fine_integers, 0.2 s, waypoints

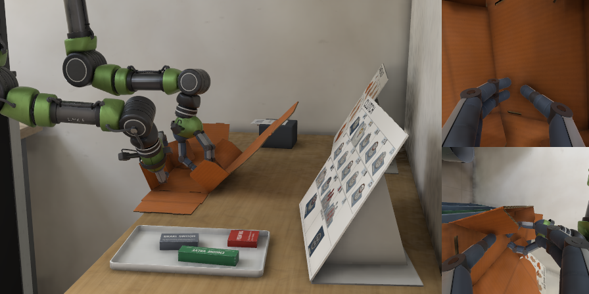R 403 9 955, -9 93 -36, -24 33 91, 64, tips 0 -41 145, 12 40 147, -12 40 147. L 474 131 907, 40 -23 -89, -88 17 -44, 15, tips 0 17 146, 12 -16 146, -12 -16 146. Base. Camera 904 -1536 1367, -21 95 -23, 98 22 -1
40316,873,95486,-3883,25101,17431,6428,0,-4094,14548,1151,4043,14697,-1152,4044,14697,47385,13134,90661,-18075,22617,-6506,1532,0,1691,14565,1152,-1550,14646,-1151,-1552,14631,0,0,0

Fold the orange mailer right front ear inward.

39351,2254,94572,-3771,25351,17978,6417,0,-4044,14551,1151,4078,14699,-1152,4078,14699,47278,13115,89520,-18120,22617,-6571,3722,0,3813,15033,1152,-1585,14657,-1151,-1586,14643,3,-8,-3
